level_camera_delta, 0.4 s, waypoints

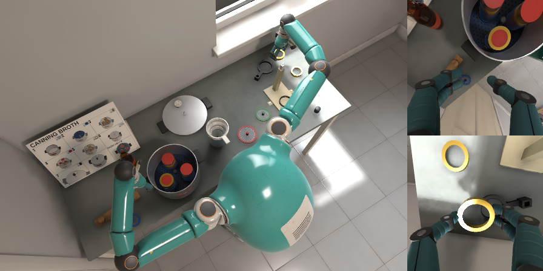R 344 1318 1057, 1 100 1, -73 1 -68, 56, tips 0 -36 145, 12 37 147, -12 37 147. L -326 1202 296, 0 100 1, 96 1 -27, 43, tips 0 31 145, 12 -30 146, -12 -30 146. Base. Camera 1424, -5 92 40, 100 5 0

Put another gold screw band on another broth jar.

R500500500500500500485t500524494i500479496m500479496 L500500500500500500501t500500500i500500500m500500500 B509553500
